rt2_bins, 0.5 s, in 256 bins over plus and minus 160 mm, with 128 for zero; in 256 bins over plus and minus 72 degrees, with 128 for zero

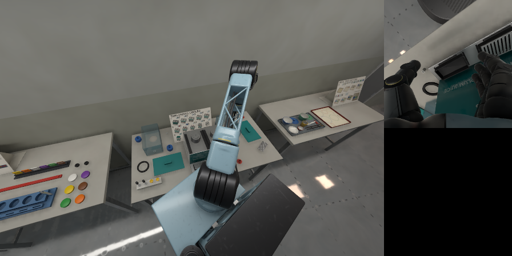R 214 -328 118, 4 -3 -100, 84 55 1, 132, tips 0 -78 176, 30 77 178, 0 77 178, -30 76 178. Base. Camera 0 155 1157, 49 -39 -78, -62 -79 0

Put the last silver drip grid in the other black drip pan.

0 86 42 129 129 128 82 34 128 128 128 128 128 128 128 128 128 128 128 128 128 128 128
